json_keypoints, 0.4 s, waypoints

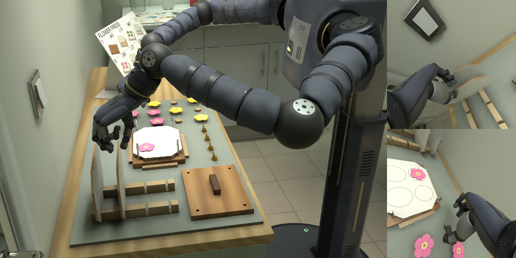R 596 -150 82, 0 0 -100, 80 60 0, 34, tips 15 13 110, 15 80 110, 6 44 74, -10 41 66, -22 39 59. L 645 252 182, 0 0 -100, -100 2 0, 14, tips 15 -33 124, 23 -62 126, 6 -62 125, -10 -40 66, -21 -39 59. Base. Camera 594 1087 635, -13 -88 -46, -99 17 -3
{"right": {"points": [596.4, -150.1, 201.9, 574.7, -166.3, 81.9, 617.9, -134.3, 81.8], "thumb": [15.4, 13.1, 109.5], "index": [15.2, 80.4, 110.2], "middle": [6.1, 43.5, 73.9], "ring": [-10.1, 40.6, 65.6], "little": [-21.8, 39.5, 59.4]}, "left": {"points": [645.1, 252.6, 302.0, 628.1, 252.7, 182.0, 662.1, 252.2, 182.0], "thumb": [14.9, -32.7, 124.4], "index": [23.4, -61.7, 125.9], "middle": [6.2, -61.7, 125.4], "ring": [-9.5, -40.5, 66.2], "little": [-20.9, -39.4, 59.3]}, "base": [0.0, 0.0, 0.000]}

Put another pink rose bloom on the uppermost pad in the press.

{"right": {"points": [611.7, -263.1, 158.6, 594.0, -283.5, 38.6, 628.8, -242.2, 38.6], "thumb": [14.7, 13.2, 110.1], "index": [15.7, 79.9, 110.5], "middle": [6.1, 43.6, 73.7], "ring": [-10.1, 40.6, 65.7], "little": [-21.6, 39.9, 58.7]}, "left": {"points": [645.3, 252.4, 302.0, 628.3, 252.6, 182.0, 662.3, 252.1, 182.0], "thumb": [15.0, -32.9, 124.4], "index": [23.8, -60.8, 125.9], "middle": [6.1, -61.6, 125.3], "ring": [-9.6, -40.5, 66.4], "little": [-21.4, -39.4, 58.6]}}
